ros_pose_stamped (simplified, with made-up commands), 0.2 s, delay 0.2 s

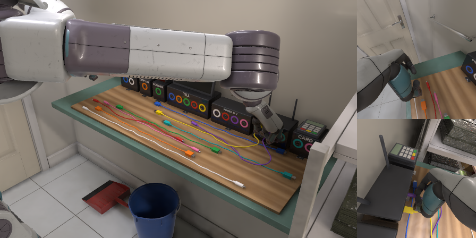R 751 -447 54, 25 18 -95, -15 -96 -22, 0, tips 22 48 133, 28 66 136, 9 56 79. L 558 330 149, 28 4 -96, 9 -100 -2, 11, tips 24 -36 133, 26 -81 135, 8 -54 93. Base. Camera -224 -839 730, 66 55 -51, 64 -77 0
right_pose: {position: {x: 0.7513, y: -0.4474, z: 0.0537}, orientation: {x: -0.984, y: 0.088, z: -0.119, w: 0.101}}
right_gripper: {position: 0.0000}
right_thumb: {thumb_x: 0.0220, thumb_y: 0.0480, thumb_z: 0.1327}
right_index: {index_x: 0.0279, index_y: 0.0660, index_z: 0.1359}
right_middle: {middle_x: 0.0087, middle_y: 0.0557, middle_z: 0.0785}
left_pose: {position: {x: 0.5582, y: 0.3299, z: 0.1493}, orientation: {x: -0.989, y: -0.043, z: -0.142, w: 0.015}}
left_gripper: {position: 0.0113}
left_thumb: {thumb_x: 0.0241, thumb_y: -0.0359, thumb_z: 0.1333}
left_index: {index_x: 0.0264, index_y: -0.0806, index_z: 0.1352}
left_middle: {middle_x: 0.0084, middle_y: -0.0545, middle_z: 0.0927}
base: {forward: 0.0000, left: 0.0000, turn_left: 0.000}

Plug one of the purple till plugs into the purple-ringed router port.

right_pose: {position: {x: 0.7490, y: -0.4444, z: 0.0546}, orientation: {x: -0.984, y: 0.084, z: -0.119, w: 0.102}}
right_gripper: {position: 0.0128}
right_thumb: {thumb_x: 0.0244, thumb_y: 0.0340, thumb_z: 0.1334}
right_index: {index_x: 0.0255, index_y: 0.0833, index_z: 0.1350}
right_middle: {middle_x: 0.0087, middle_y: 0.0545, middle_z: 0.0922}
left_pose: {position: {x: 0.5583, y: 0.3304, z: 0.1491}, orientation: {x: -0.989, y: -0.044, z: -0.141, w: 0.014}}
left_gripper: {position: 0.0110}
left_thumb: {thumb_x: 0.0243, thumb_y: -0.0364, thumb_z: 0.1325}
left_index: {index_x: 0.0264, index_y: -0.0807, index_z: 0.1353}
left_middle: {middle_x: 0.0084, middle_y: -0.0545, middle_z: 0.0928}
base: {forward: 0.0001, left: -0.0001, turn_left: 0.000}
